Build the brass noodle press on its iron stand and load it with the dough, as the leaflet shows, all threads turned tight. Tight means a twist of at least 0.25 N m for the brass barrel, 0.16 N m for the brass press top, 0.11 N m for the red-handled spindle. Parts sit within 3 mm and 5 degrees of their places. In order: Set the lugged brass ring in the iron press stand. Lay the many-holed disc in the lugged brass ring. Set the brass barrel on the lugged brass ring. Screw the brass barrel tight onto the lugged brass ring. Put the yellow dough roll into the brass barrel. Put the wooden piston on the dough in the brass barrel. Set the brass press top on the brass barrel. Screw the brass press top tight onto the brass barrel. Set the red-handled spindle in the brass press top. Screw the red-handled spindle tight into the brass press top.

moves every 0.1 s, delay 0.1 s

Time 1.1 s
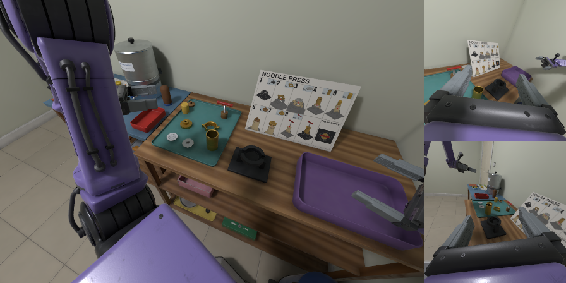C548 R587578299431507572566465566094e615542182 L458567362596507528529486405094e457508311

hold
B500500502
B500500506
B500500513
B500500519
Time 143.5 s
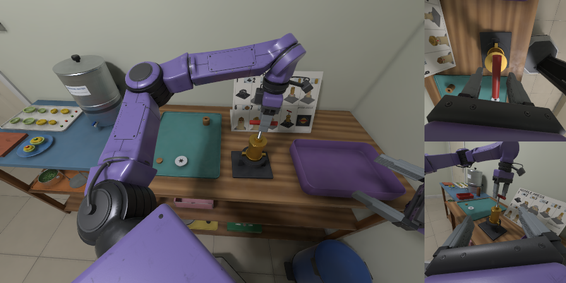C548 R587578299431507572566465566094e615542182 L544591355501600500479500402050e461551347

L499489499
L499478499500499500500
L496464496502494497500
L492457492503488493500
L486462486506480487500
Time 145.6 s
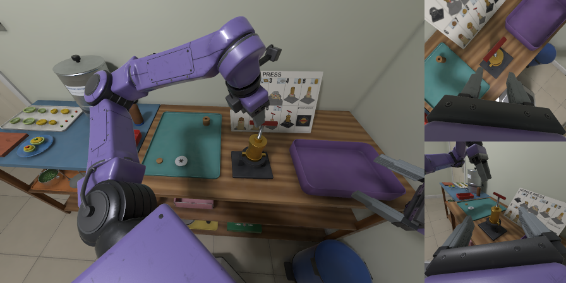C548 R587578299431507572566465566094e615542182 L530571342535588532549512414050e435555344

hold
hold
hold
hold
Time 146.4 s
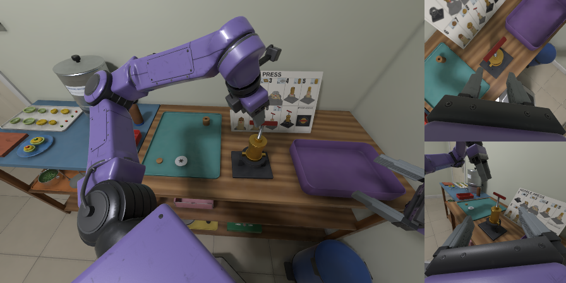C548 R587578299431507572566465566094e615542182 L529571342535588532549512414050e435555344

done
